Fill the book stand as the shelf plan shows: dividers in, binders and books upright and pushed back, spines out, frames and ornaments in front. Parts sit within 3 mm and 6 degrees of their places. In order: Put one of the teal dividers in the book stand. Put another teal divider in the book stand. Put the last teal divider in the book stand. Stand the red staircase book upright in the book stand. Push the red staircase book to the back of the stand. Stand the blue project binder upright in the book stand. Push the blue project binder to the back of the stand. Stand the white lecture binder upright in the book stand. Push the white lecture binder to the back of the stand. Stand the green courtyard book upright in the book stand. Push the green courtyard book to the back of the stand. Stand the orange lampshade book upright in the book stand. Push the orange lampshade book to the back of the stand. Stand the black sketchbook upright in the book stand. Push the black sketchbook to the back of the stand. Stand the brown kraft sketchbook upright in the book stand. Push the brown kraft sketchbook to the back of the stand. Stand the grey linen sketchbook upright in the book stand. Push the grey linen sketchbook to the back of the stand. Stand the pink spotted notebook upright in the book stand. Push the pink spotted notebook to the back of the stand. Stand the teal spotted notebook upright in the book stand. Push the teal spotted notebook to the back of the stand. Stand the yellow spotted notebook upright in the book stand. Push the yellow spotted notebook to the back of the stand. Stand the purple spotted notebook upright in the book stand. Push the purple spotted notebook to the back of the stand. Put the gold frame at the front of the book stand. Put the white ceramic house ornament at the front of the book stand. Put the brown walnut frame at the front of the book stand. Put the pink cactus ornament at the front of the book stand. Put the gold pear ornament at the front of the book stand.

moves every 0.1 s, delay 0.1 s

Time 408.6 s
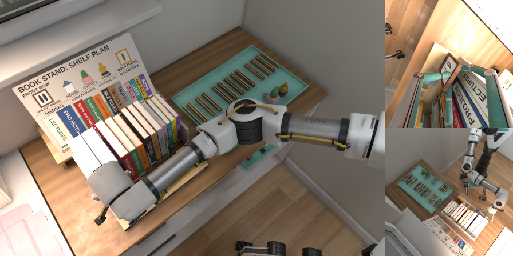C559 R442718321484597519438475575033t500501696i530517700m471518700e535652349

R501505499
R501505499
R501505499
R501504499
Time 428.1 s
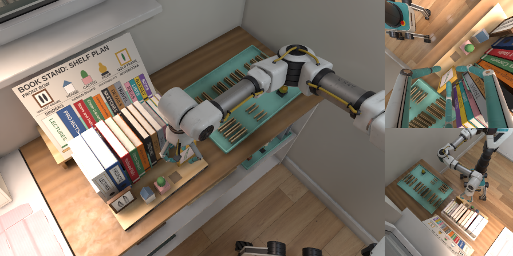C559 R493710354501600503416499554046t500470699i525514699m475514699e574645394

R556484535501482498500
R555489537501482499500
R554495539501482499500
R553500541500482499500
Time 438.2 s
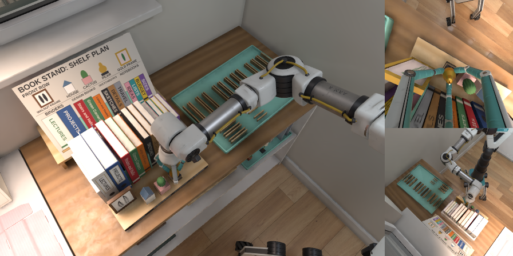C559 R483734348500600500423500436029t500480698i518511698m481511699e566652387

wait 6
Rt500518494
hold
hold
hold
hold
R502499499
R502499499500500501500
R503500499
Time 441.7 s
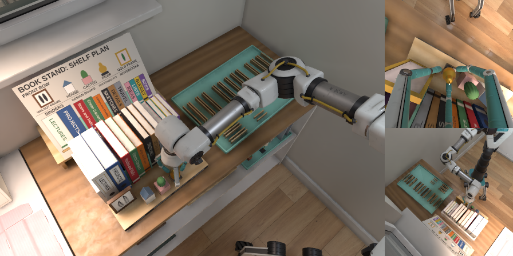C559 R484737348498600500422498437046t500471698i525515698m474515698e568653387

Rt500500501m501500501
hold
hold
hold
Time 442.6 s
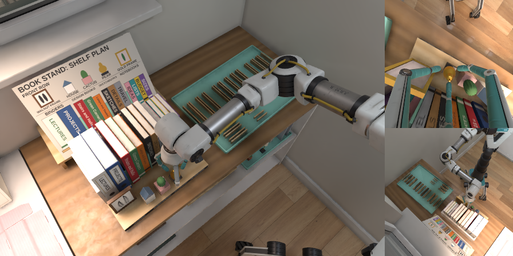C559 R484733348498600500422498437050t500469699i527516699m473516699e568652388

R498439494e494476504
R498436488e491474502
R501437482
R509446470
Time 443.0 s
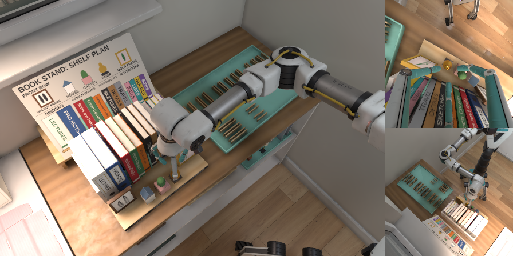C559 R483714347497600500422498437050t500469699i527516699m473516699e566644389

R516455460
R518461458
R516463463
R512469474
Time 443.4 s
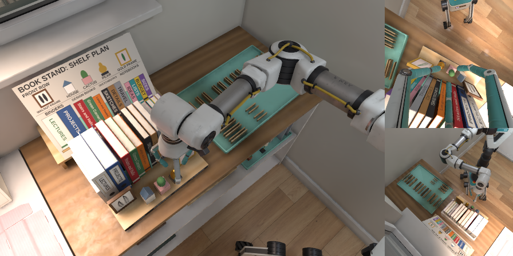C559 R487697335497600500422498437050t500469699i527516699m473516699e563639388

R509477483
R506487491
hold
hold
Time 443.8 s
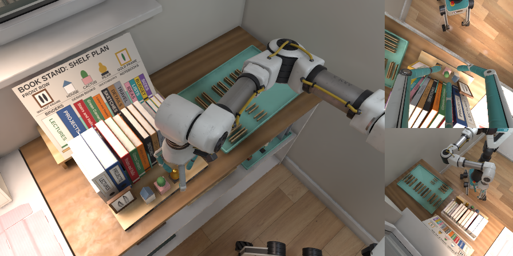C559 R490689328498600500422498437050t500469699i527516699m473516699e560636386

R501498498
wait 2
R501499499
Rt500487501i512507501m488507501
Rt500483502i514508502m486508502
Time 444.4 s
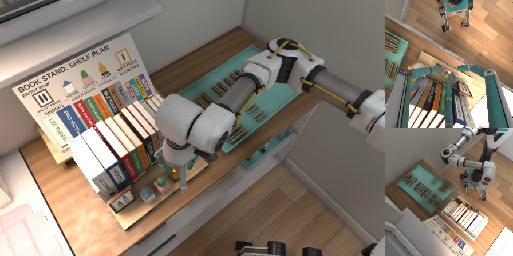C559 R491688328498600500422498437050t500469699i527516699m473516699e560636386

Rt500483501i514508501m486508501
Rt500483500i515508500m485508500
Rt500483500i515508500m485508500
Rt500487500i513507499m487508499
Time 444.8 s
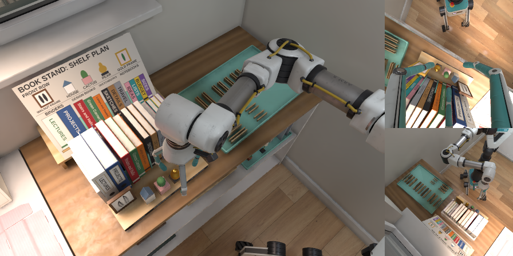C559 R491688328498600500422498437100t500443701i549528700m451528701e560636386

Rt500491500i509506500m490506500
Rt500493500i507504500m493504500
Rt500494501i505503501m495503501
Rt500494501i505503501m495503501
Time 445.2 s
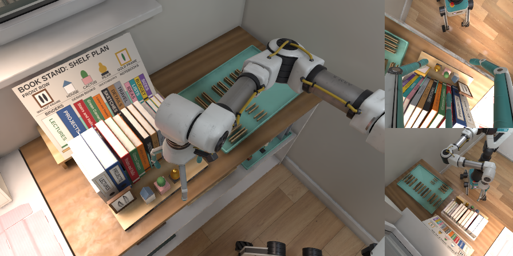C559 R491688328498600500422498437127t500431701i560535700m439535701e560636386

Rt500494500i505503500m495503500
Rt500493500i505503500m494503500
Rt500493500i505503500m494503500
Rt500494500i505503500m495503500
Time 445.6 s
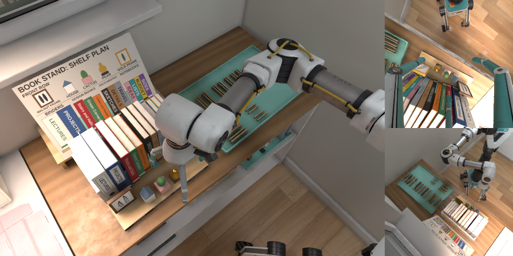C559 R491688328498600500422498437143t500422701i567539701m432539701e560636386

Rt500493499i505503500m495503499
Rt500493499i505503500m495503499
Rt500493499i505503500m495503500
Rt500494499i505503499m496502500
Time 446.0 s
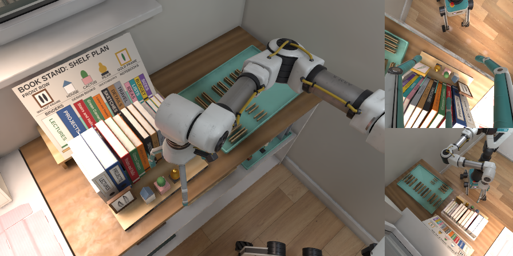C559 R491688328498600500422498437161t500412701i574543701m425543701e560636386

Rt500494499i505503499m496503499
Ri505503499m495503499
Ri504502499
hold
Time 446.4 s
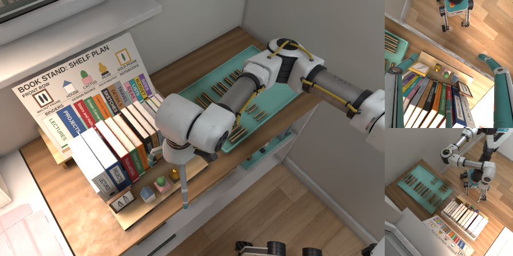C559 R491688328498600500422498437175t500404699i581547700m419547700e560636386

Ri501501500
hold
hold
hold
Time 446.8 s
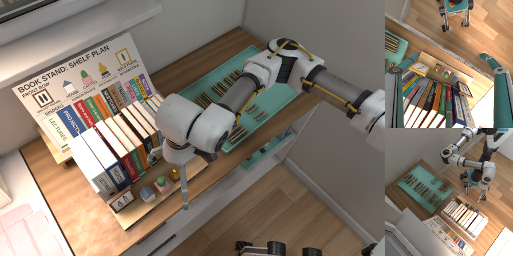C559 R491688328498600500422498437175t500404699i584548699m417548700e560636386

hold
hold
hold
hold
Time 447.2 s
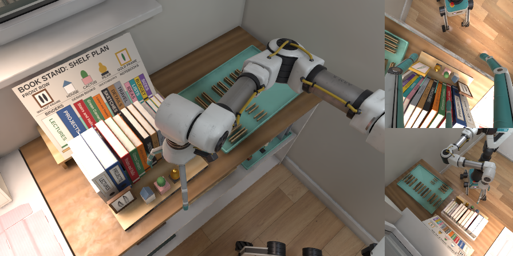C559 R491688328498600500422498437175t500404699i584548700m417548700e560636386

done
